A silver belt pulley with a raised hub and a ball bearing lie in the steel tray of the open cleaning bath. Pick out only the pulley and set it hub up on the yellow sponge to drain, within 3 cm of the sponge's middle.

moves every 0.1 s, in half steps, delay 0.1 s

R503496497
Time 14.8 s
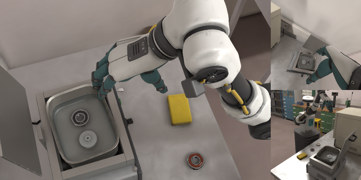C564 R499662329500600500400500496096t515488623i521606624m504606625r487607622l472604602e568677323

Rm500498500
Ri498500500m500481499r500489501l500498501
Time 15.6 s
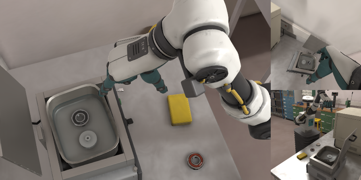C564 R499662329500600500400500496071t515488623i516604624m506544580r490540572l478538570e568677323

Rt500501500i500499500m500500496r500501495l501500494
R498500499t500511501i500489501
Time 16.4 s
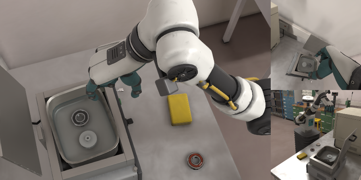C564 R488671331502600495400501494036t515511625i516581626m506544573r490540565l479539558e567677325

R442598520484494497500t500493500i500509500m500500502r500500502l500500501
R451600519484494497500
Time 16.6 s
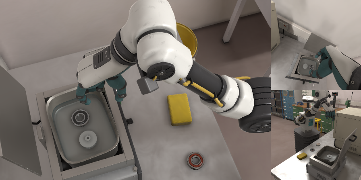C564 R482680333503599489400502491030t515516625i516577625m506544572r490540564l479540558e565681328

R455602518484492497500t500490500
R461604520484492497500
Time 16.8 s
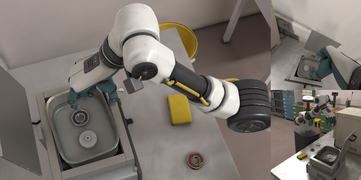C564 R477691335504599484401502489042t515508625i515586626m506544574r490540566l479539559e561688331

R465606518484494497500
R469610519483494499500
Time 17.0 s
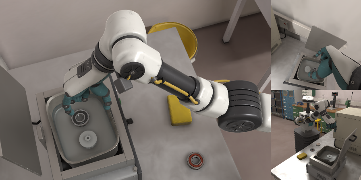C564 R473701337506598479401503486044t515506625i516588626m506544575r490540566l479539559e558695334

R472610516483494499500
R476608517484494500500
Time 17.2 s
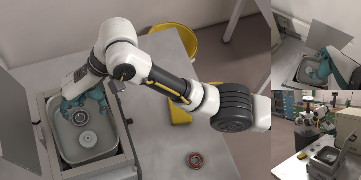C564 R469712339507596473401503484045t515506625i516588626m506544575r490540566l479539559e556703337

R479608514484496500500
R487598510486496502500
